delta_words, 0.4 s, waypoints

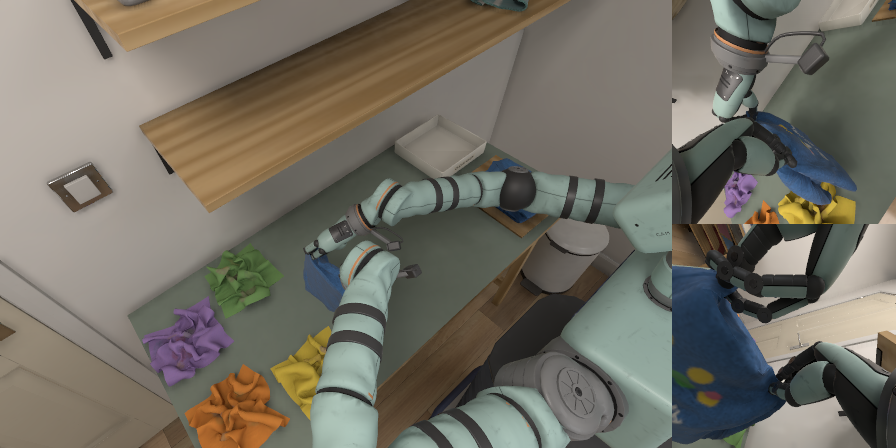R -85 686 467, -46 86 23, -79 -28 -55, 0, tips 17 36 104, 18 49 106, 3 47 103. L -2 685 362, 8 98 -16, 47 -18 -87, 0, tips 11 -49 100, 17 -37 101, 3 -57 105. Base. Camera 1720, -5 78 62, 100 7 0

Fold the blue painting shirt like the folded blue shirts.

R right 13 down 17 away 10 open 1t501531481i498474487m501494497 L right 13 down 17 away 10 tipaway 0t506479485i499510494m501512496 B500500500
